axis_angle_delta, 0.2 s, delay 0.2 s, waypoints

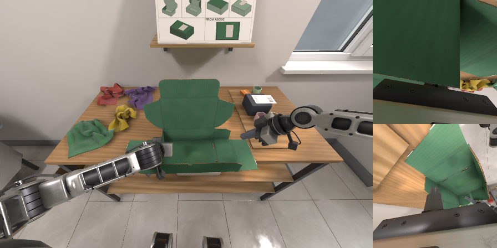R 462 -208 105, 27 50 -82, -91 41 -5, 0. L 435 135 39, 66 5 -75, -8 100 0, 2. Base. Head 4 47. Camera 119 5 528, 68 5 -73, 7 -100 0

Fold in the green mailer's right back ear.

right position: 7.4 1.2 -3.9; rotation: 0.93 0.09 -0.36 9.5
left position: -0.2 -0.1 -0.8; rotation: -0.01 1.00 -0.05 1.0; gripper: 0.0
base: 0.0 0.0 0.0
head: 0.0 -0.1
